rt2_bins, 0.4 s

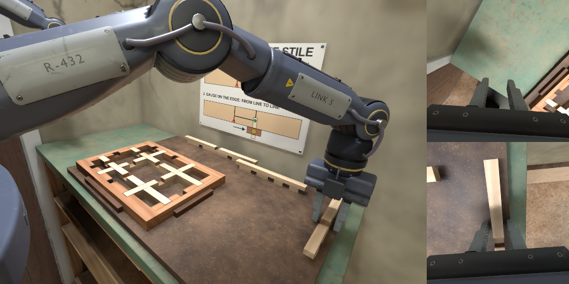R 591 -516 36, 0 0 -100, 0 -100 0, 32. L 391 298 175, 0 0 -100, 51 -86 0, 32. Base. Camera 148 -560 341, 72 60 -36, 65 -76 5

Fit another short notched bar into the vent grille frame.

0 128 128 128 128 129 128 255 128 128 128 128 128 128 181 128 128 128
